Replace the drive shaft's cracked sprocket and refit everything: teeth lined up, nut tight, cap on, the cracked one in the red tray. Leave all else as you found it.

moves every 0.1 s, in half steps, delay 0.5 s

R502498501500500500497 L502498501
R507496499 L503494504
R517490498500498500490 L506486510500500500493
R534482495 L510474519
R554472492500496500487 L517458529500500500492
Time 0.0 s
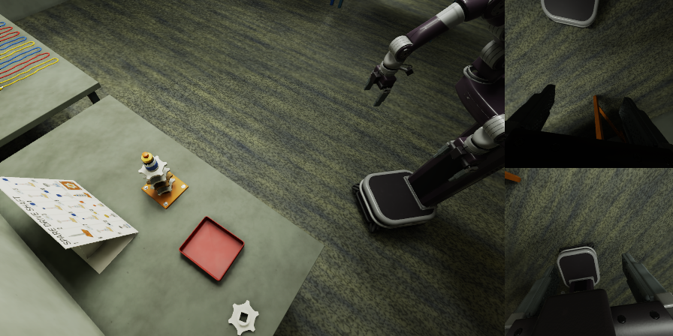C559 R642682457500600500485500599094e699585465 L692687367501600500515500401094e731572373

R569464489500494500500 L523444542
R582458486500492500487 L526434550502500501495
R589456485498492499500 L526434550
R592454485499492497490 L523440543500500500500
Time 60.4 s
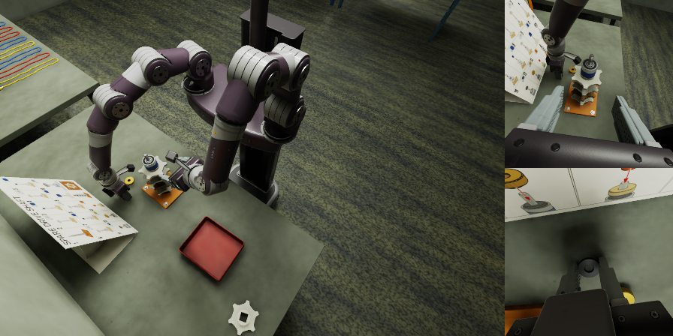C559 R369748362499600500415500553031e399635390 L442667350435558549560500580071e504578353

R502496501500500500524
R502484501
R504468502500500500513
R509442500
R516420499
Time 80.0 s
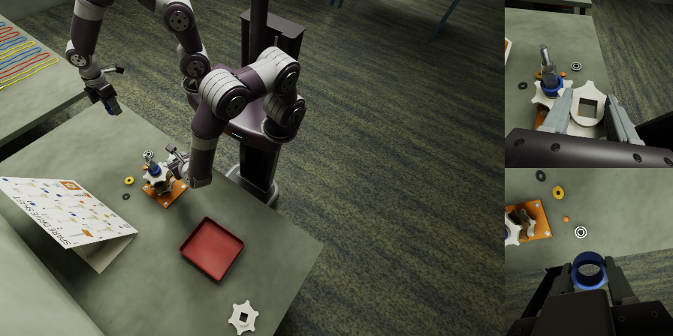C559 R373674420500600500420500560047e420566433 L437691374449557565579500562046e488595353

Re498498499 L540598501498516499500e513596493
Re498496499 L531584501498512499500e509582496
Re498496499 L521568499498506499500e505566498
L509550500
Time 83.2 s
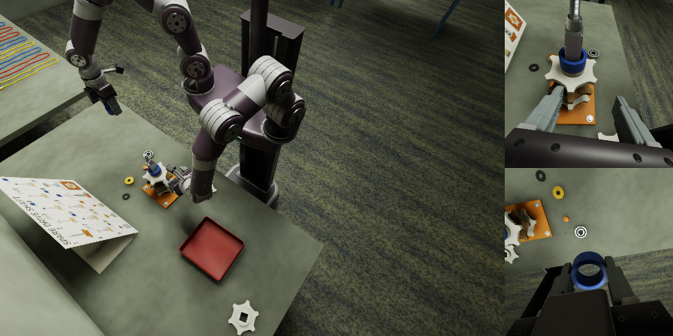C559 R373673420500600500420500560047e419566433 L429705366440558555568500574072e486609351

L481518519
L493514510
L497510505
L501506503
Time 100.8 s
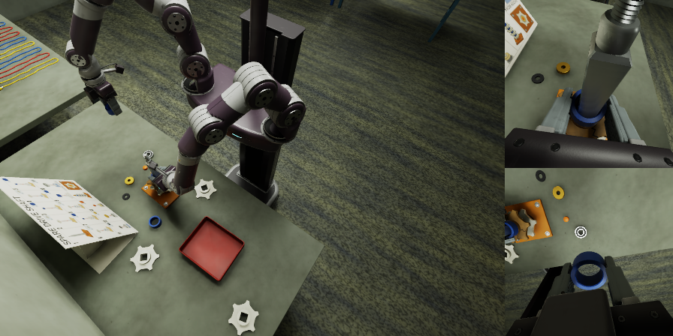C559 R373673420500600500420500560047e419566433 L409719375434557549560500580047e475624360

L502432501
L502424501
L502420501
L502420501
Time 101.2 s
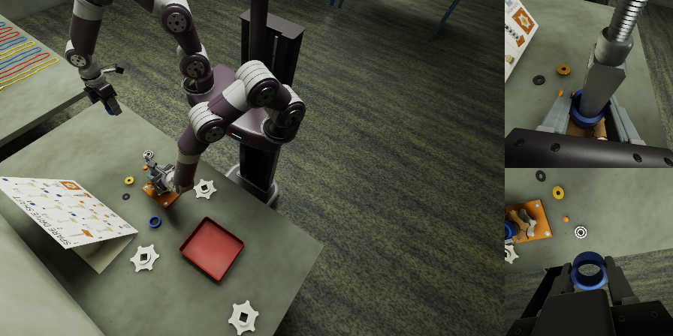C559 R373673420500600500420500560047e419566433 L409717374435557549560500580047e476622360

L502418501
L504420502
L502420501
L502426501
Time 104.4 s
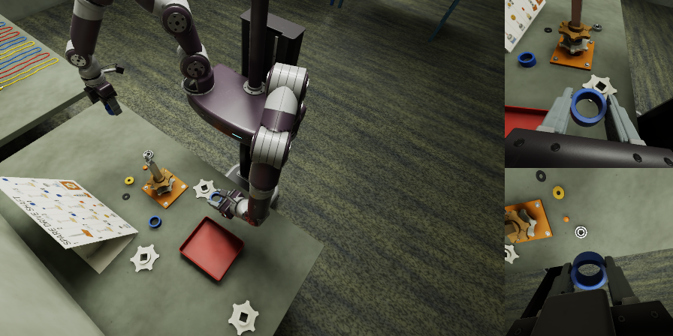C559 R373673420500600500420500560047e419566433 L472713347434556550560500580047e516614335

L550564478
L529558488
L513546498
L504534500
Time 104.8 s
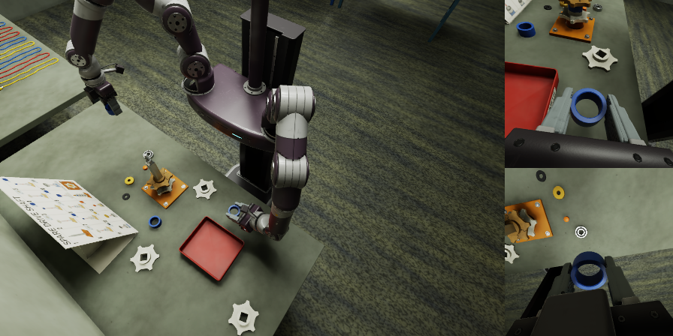C559 R374673420500600500420500560047e419566433 L491729338433556550560500580047e529629327

L502520501
L502510501
L501506503
L501506503
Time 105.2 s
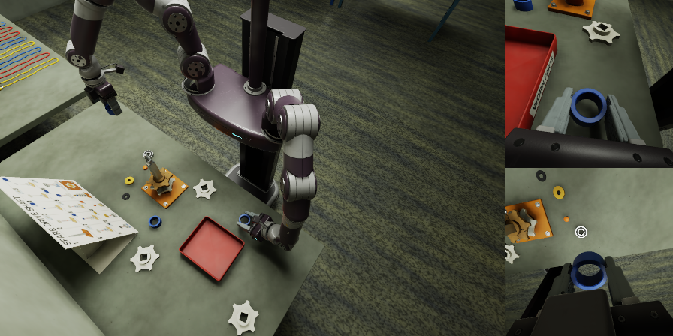C559 R374673419500600500420500560047e419566433 L500741334434556550560500580047e537642325

hold
hold
L501504503499500502516
L501500503499500502519
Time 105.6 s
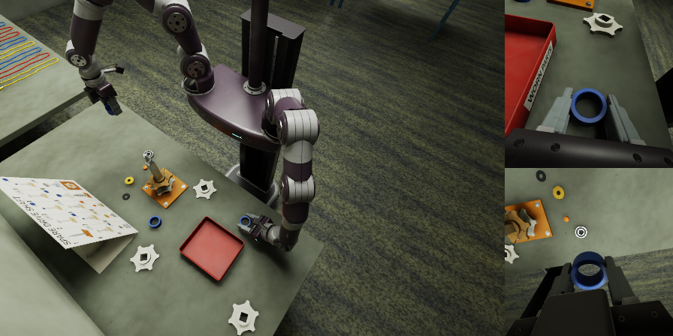C559 R374673420500600500420500560047e419566433 L500746334434557549560500580047e537647325

L500486500
L501470498500500500506
L493452505
Re500502500 L477438510e481440510
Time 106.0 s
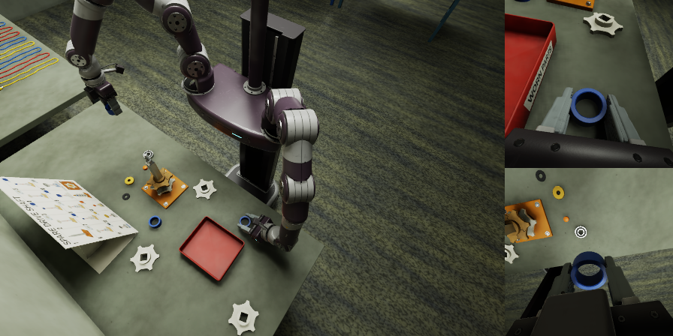C559 R373674420500600500420500560047e419566433 L500746334434557549560500580052e537647325

L446444521
L417458533
L403468539
L400470540
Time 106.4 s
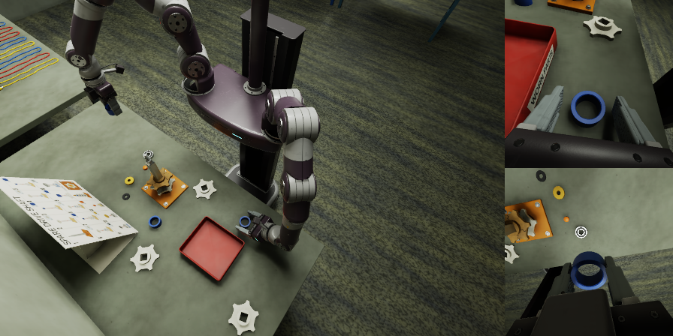C559 R374673419500600500420500560047e419566433 L500742334434557549560500580072e537645325

L402470541
L403468544
L404468542
L402468541
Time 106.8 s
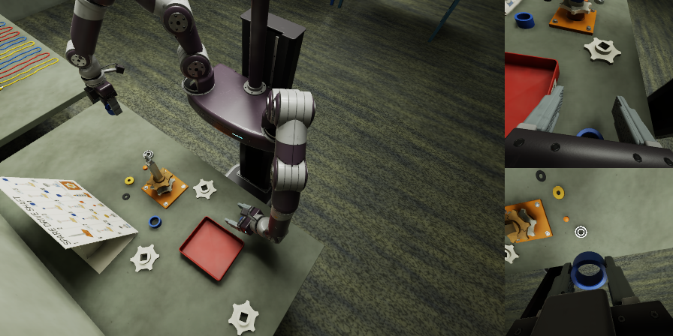C559 R374673420500600500420500560047e419566433 L490733338434557549560500580072e529634327

L402470541
L400470540
L400468540
L403468539
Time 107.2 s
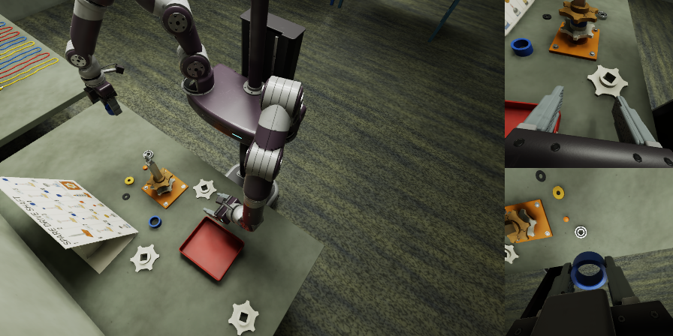C559 R373673420500600500420500560047e420566433 L469727346435557549560500580072e513627333

L404470540
L406476541502500501500
L418490541
L431504541
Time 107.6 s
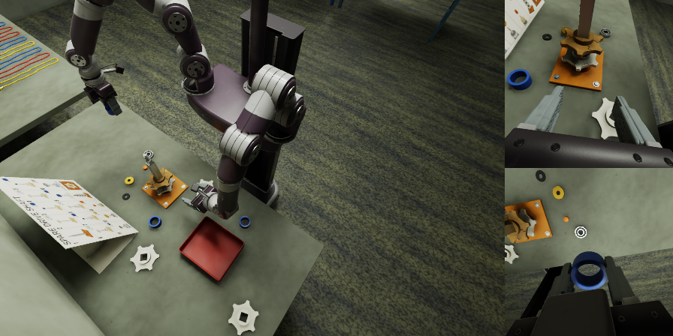C559 R373673420500600500420500560047e420566433 L448721354435557549560500580072e498622342

L440516541
L447520540
L461520532
L474518520
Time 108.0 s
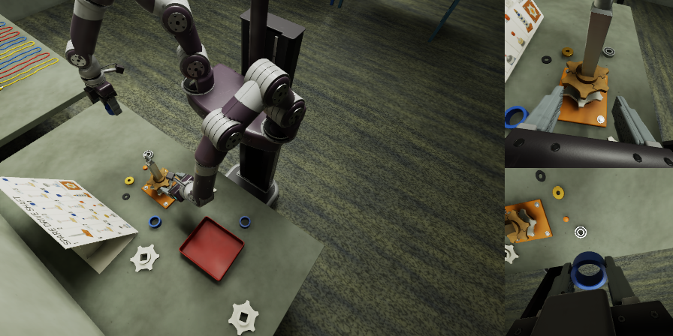C559 R373673420500600500420500560047e420566433 L427715363435557550560499580072e486619351

L487514511
L495510506
L498506504
L501504503
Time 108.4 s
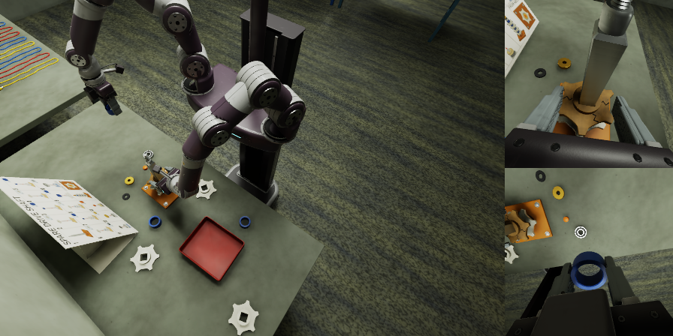C559 R373673420500600500420500560047e420566433 L412718372435557550560499580072e479623357

hold
L502500501
L502498501500500500460
L502498501500500500460
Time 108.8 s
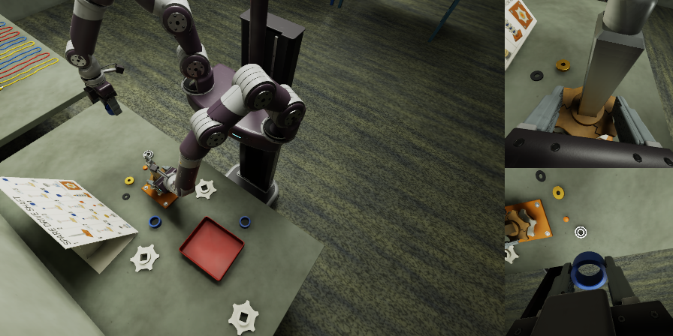C559 R373673420500600500420500560047e420566433 L409722374435557550560499580072e476627359

L502498501500500500460
L503498499500500500490
L503496499499500502490
L502490501499500502490
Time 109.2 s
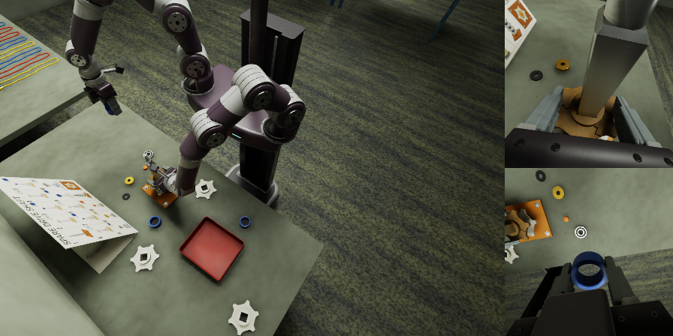C559 R373673420500600500420500560047e420566433 L409722375434557550560499580072e476628360

L502478501500500500500
L502462501
L504448500
L504436500
L502428501
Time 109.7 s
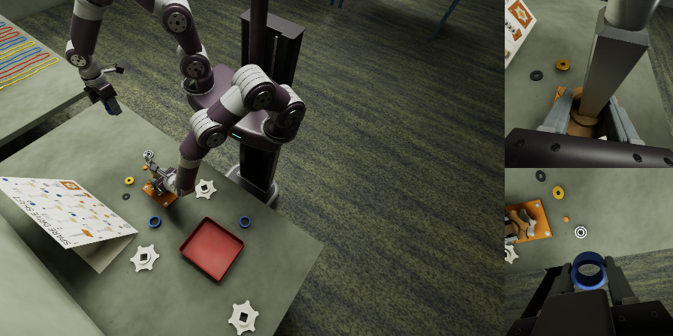C559 R373673420500600500420500560047e420566433 L409722375435557550560499580046e476628360

L502424501
L502422501
L503422499
L502424501
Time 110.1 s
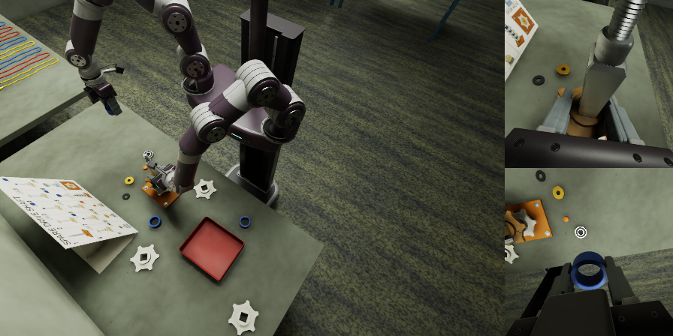C559 R373673420500600500420500560047e420566433 L409717375434557549560499580046e477622360

L502422501
L504422500
L504424500
L502430501
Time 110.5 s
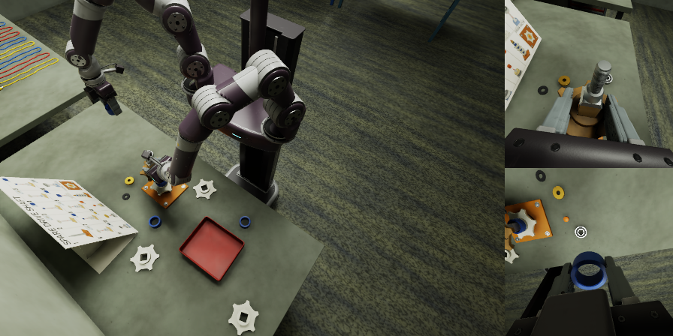C559 R373673420500600500420500560047e420566433 L409700375434557549560500580046e481609362

L501446503
L502464501
L502480501
hold
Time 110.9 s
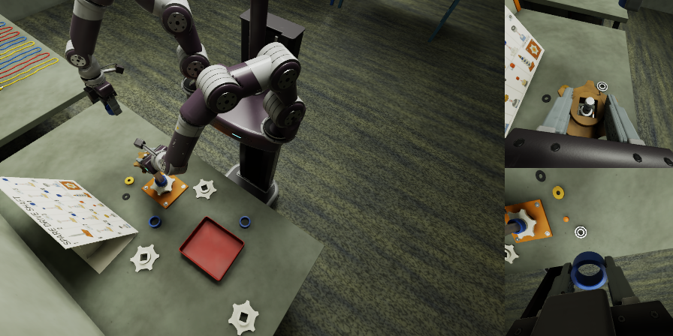C559 R373673420500600500420500560047e420566433 L409684375434557549560500580046e485596365

hold
hold
L511492492
L518486482
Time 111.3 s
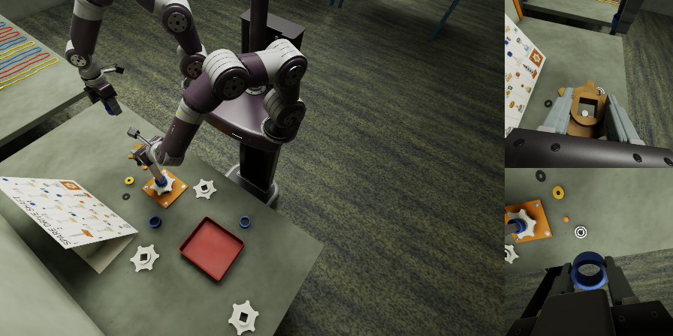C559 R373673420500600500420500560047e419566433 L409673375434557549560500580046e489589367

L532480465
L546484450
L556508439
L559536434
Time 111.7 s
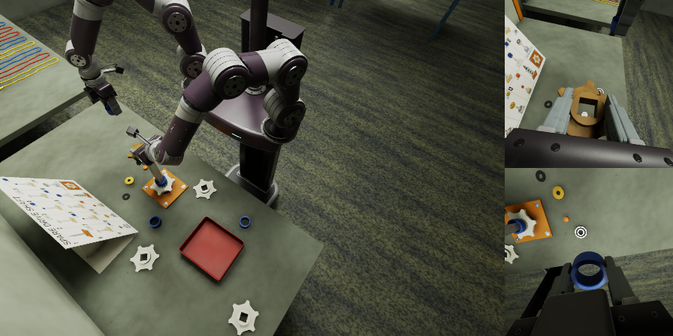C559 R373673420500600500420500560047e419566433 L409672375435557550560499580046e489589367

L558556436
L557564437
L557566437
L557566437
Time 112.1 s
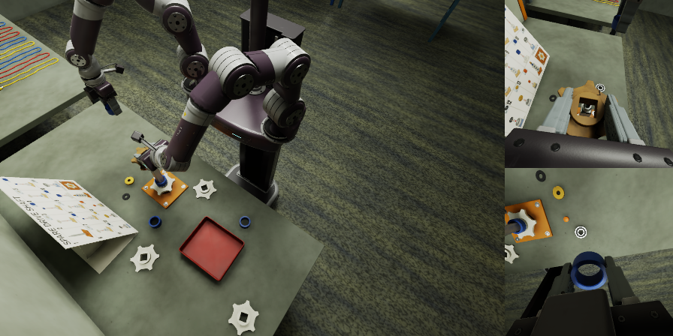C559 R373673420500600499420500560047e420566433 L416669366434557549560500580046e493586364

L557566437
L557566437
L557566437
L556566439
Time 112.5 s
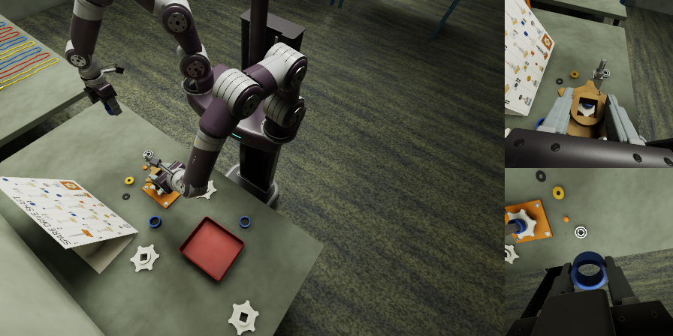C559 R373673420500600500420500560047e419566433 L428681353434557550560499580046e496592354

L556566439
L556566439
L557566437
L556566439497500501500
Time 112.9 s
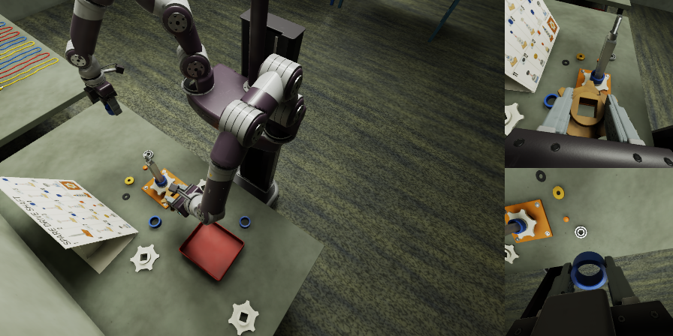C559 R373673420500600499420500560047e420566433 L440695339434556550560499580046e499603342

L552560444
L546552452
L532538465
L520524479
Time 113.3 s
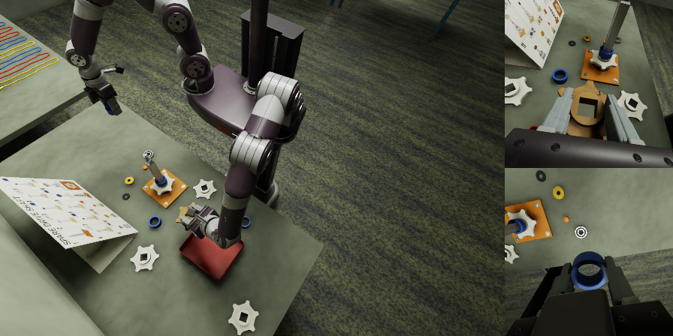C559 R373673420500600500420500560047e420566433 L450707328434556550560499580046e504616332

L509510491
L504502500
hold
hold
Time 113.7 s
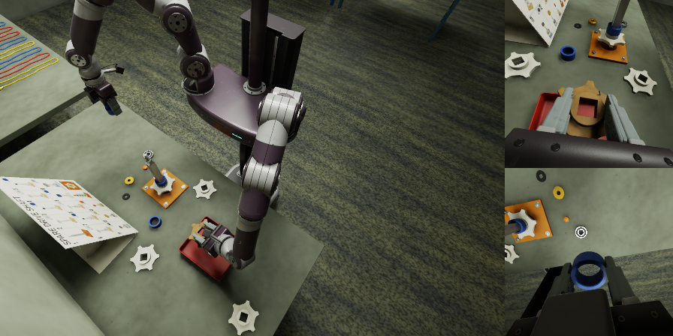C559 R374673419500600500420500560047e420566433 L461721315434556550560500580046e511630324

L500498500
hold
L501506498
L503516495
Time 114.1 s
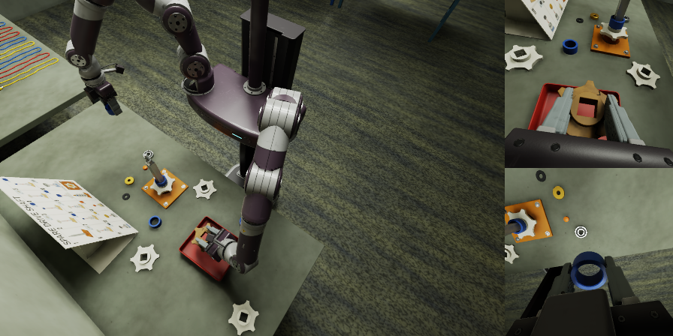C559 R374673420500600500420500560047e420566433 L463723313434557550560500580046e513634322

L504534493498498499500
L503552490
L502562492
L502562496
L502552501
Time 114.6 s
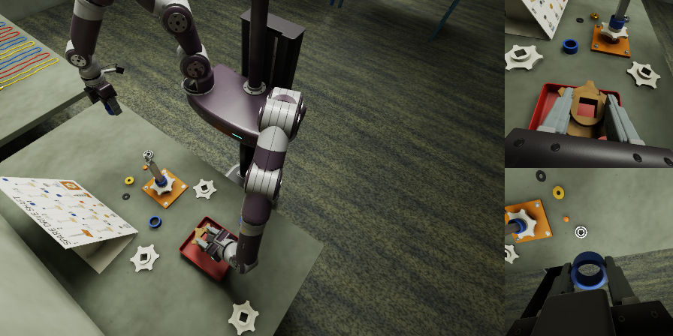C559 R374673420500600500420500560047e420566433 L463724313434557550560500580046e513634322

L502536501
L502522501
L502512501
L502506501
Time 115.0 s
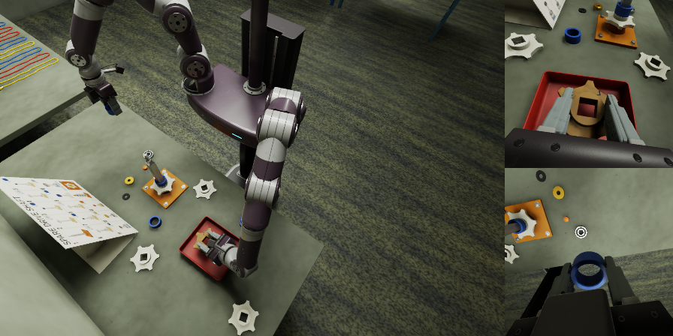C559 R374673420500600500420500560047e420566433 L463734311434557549560500580046e513645321

L501506503
hold
hold
L501504503497502501517
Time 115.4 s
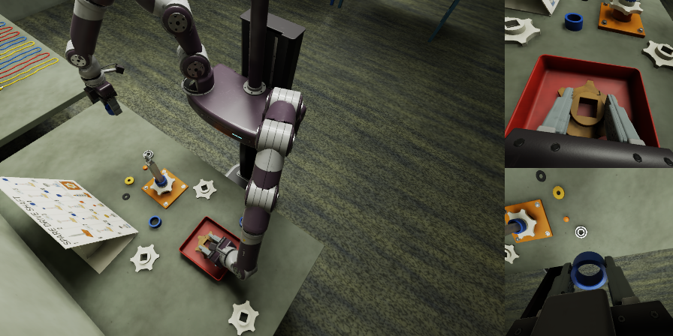C559 R374673420500600500420500560047e420566433 L463742311434557549560500580046e513654322

L501498503497502501519
L502488501
L503468499499500502506
L505446498499498502500
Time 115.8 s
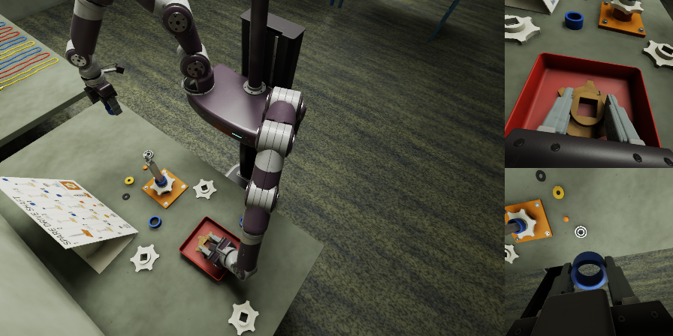C559 R374673420500600500420500560047e419566433 L463743311434557549560499580046e513655322

L508430493500496500500
L515440481500486500500
L519462467500474500500
L522484457502466501500
